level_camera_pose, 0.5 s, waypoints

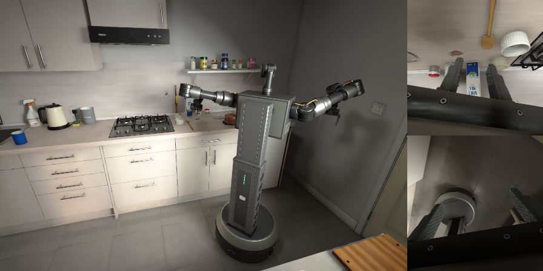R 1051 541 1548, 0 100 0, 81 0 -58, 110. L -81 557 1848, -19 75 63, -98 -18 -8, 40. Base. Camera 1618, 0 40 92, 100 -1 0
R763635637500600500581500442110 L480639712481575563402482492040 B500500500

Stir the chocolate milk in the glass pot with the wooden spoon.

L472658703481577561405500470040 B500500499
